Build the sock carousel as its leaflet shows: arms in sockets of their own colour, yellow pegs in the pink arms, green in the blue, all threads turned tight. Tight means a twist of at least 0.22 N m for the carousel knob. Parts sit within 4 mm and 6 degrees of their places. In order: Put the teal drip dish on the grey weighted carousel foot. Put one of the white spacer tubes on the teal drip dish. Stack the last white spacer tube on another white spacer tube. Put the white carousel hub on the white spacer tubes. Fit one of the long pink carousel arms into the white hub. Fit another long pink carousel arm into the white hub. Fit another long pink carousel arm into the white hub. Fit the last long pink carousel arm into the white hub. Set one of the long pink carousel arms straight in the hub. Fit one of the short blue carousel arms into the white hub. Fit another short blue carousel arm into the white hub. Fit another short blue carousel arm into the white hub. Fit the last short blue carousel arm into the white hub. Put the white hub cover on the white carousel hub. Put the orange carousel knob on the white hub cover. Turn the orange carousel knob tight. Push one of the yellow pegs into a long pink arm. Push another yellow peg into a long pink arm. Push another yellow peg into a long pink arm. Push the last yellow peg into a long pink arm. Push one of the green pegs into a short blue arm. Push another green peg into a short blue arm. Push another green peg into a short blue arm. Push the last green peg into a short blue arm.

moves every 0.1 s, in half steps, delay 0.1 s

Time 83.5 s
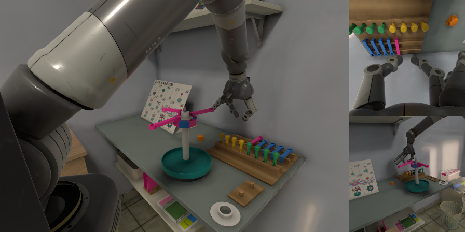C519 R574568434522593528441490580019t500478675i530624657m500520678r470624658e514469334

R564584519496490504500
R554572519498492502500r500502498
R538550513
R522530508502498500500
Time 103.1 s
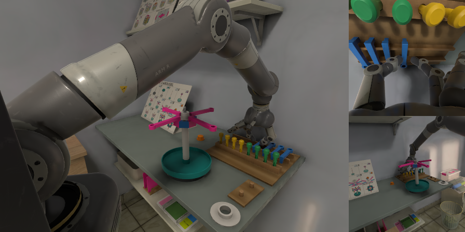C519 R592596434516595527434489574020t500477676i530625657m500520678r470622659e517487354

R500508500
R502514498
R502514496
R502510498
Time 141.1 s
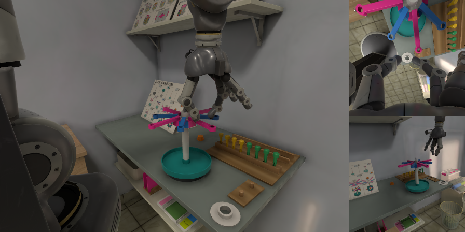C519 R523542367499599513596497529025t500474676i530624657m500523678r470625657e450434303

R543590441492570500500
R533600449492566500500
R525606455492560502500
R519612466494554502500
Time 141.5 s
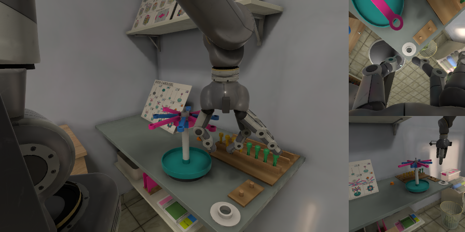C519 R532563355502600506597499477025t500474676i530624657m500523678r470625657e458435311

R513612472494548502500
R510602478494538502500
R506590486496530502500e559530549
R504564492498520502500
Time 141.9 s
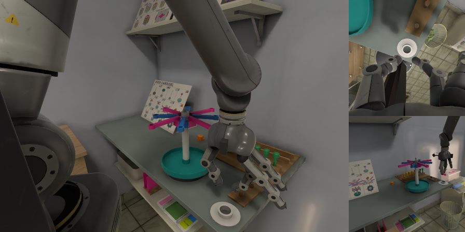C519 R534586349500600501584501446025t500474676i530624657m500523678r470625657e472440325

R502540494498510500500
R500518498
R498506500
R498502500500500500500
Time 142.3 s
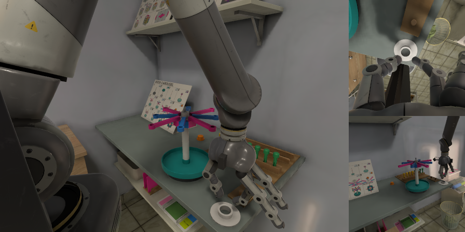C519 R535593348500600500580500440025t500474676i530624657m500523678r470625657e479444330

hold
Rt500495500m500505500
R500502500t500487500m500513500
R500506500t500481500m500519500
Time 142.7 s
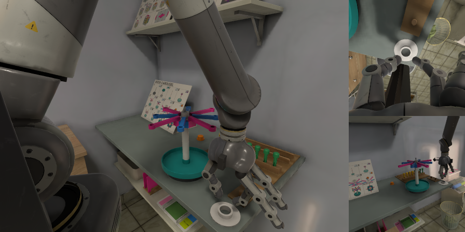C519 R535593348500600500580501440030t500472676i530624657m500526678r470625657e480444331

R500510500t500484500
R502512502m500509500
R502514502
R500516500
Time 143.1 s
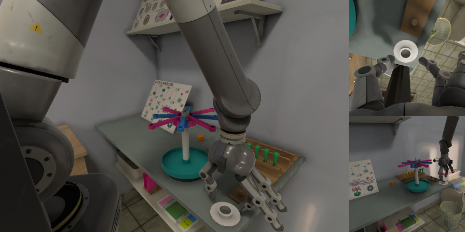C519 R535596348500600500580501440064t500456676i530624657m500543678r470625657e481445332

R500518500
R500522500500500498500
R500530500
R500532500
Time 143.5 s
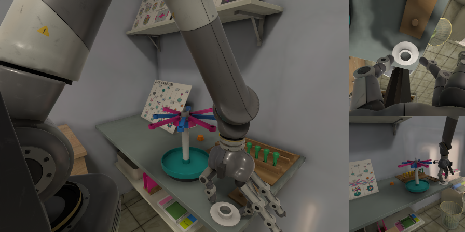C519 R535601348500600500580500440065t500455676i530624657m500543678r470625657e484447334

R500524500
R500516498
R500508500
hold
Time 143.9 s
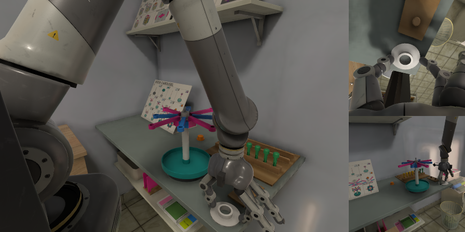C519 R535605348500600500580500440065t500454676i530624657m500543678r470625657e488450336

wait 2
Rt500505500m500495500
hold
Rt500505500
Rt500505500m500495500
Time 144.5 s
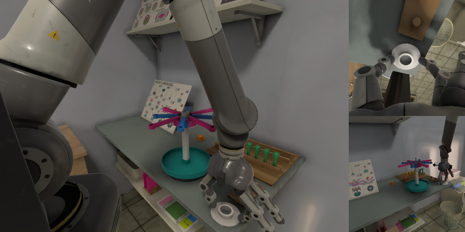C519 R535605348500600500580500440060t500457676i530624657m500540678r470625657e488450336

Rt500505500
Rt500505500m500495500
Rt500505500m500500501
R498502500t500505500
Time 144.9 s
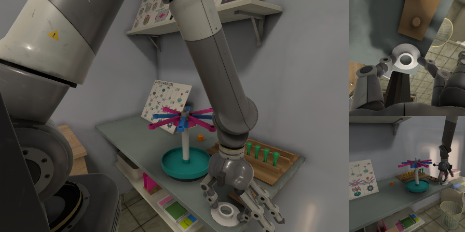C519 R535605348500600500580500440054t500461676i530624657m500538678r470625657e488450336

Rt500501500m500499500
Rt500504499i500498502m500493499r500497502
Rt500506499i500494505m500489498r500493506
Rt500506498i500493506r500492506
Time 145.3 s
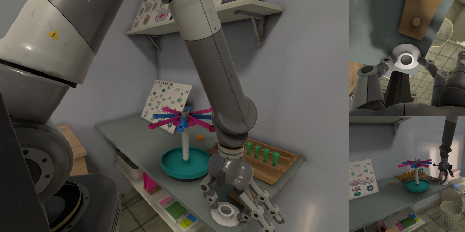C519 R535605348500600500580500440053t500462676i530623658m500539678r470623658e488450336

R500500500i500492506r500492506
R500494500i500492506r500492506
R500480500i500492506r500492505
R500464500t500506499i500492505r500492505
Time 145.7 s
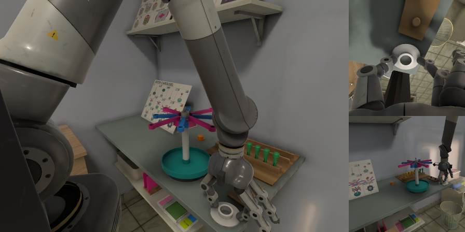C519 R535604348500600500580500440050t500463676i530614665m500536678r470613666e488450336

R498446500500496500500i500492505r500492505
R496428500500492500500i500492505r500493504
R490410500500486500500i500492505r500493504
R482396500500480502500i500492504r500493504
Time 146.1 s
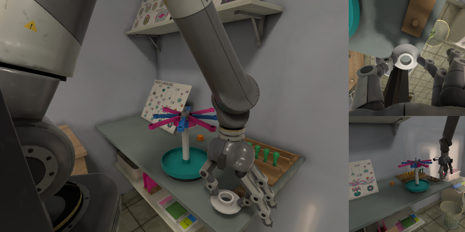C519 R534590348501600501583500444051t500463676i530604672m500537678r470603672e479444330

R476392505498472502500i500493503r500494503
R472392511498466500500i500495502r500494503
R468392519498460502500
R465394527498456502500
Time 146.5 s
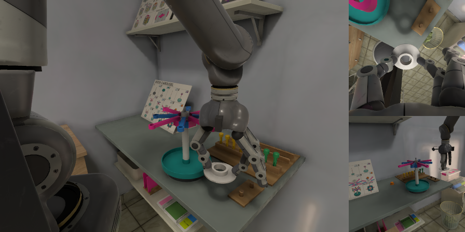C519 R529566350501600501593499464050t500463676i530596675m500537678r470596675e462436315

R463402541498454502500
R463410555498452502500
R468422569498450502500
R472432585498450502500
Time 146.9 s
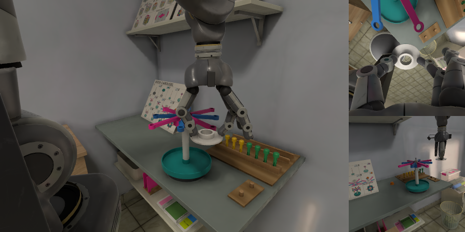C519 R521545359501600501600499499050t500463676i530596676m500537678r470595676e451434303

R474448597500452502500
R478464605500456502500
R480480608500458502500
R480496612500460502500
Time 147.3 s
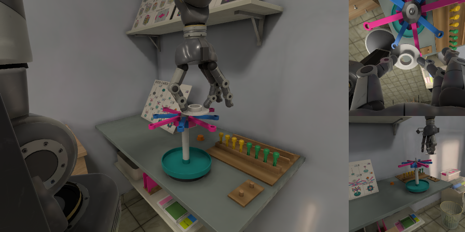C519 R516535381501600500594499534050t500463676i530596676m500537678r470595676e452434309

R480512602500464502500
R480524588502468500500
R483530566502476500500
R487532540502486500500
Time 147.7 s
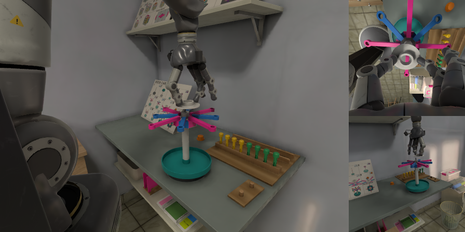C519 R511538402500600499582501558050t500463676i530596676m500537678r470595676e458437324

R494528520502492500500
R498518506
R500510500
hold
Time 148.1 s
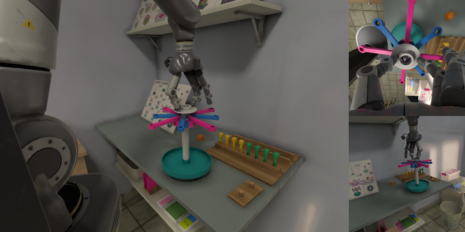C519 R510543406500600500578501562050t500463676i530596676m500537678r470595676e460439329

hold
hold
R500500498502502496500
R498500496506502494500
R494500496508500492500
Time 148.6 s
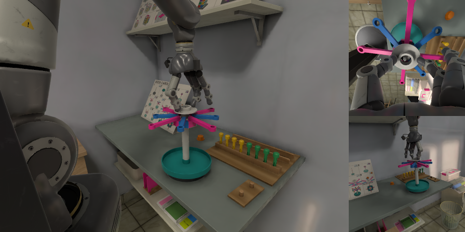C519 R510543406501600500579499562050t500463676i530596676m500537678r470595676e459438329

R492500494508500490500
R492502496508500490500
R494502496506500492500
R498504498
